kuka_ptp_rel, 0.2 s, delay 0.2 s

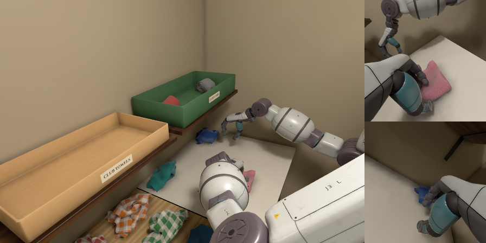R joints 22 15 2 96 15 -63 -1, 739 -325 880, 20 1 -98, 98 0 20, 40, tips 22 28 153, 30 88 154, 5 89 154. L joints 53 38 -77 96 86 -35 -41, 559 -32 818, 4 -22 -97, -16 96 -23, 40, tips 21 -28 153, 30 -88 154, 6 -88 154. Torso joints 569. Base. Camera 200 774 1518, 57 -71 -41, -79 -61 -5

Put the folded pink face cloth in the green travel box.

R: PTP_REL {A1 0.03, A2 0.00, A3 0.00, A4 -0.06, A5 0.02, A6 0.02, A7 -0.01}
R: GRIP(40.2)
L: PTP_REL {A1 -0.28, A2 -0.23, A3 0.03, A4 -0.52, A5 0.19, A6 0.13, A7 -0.58}
L: GRIP(38.3)
L: SET_thumb({thumb_x 0.0, thumb_y 0.9, thumb_z 0.0})
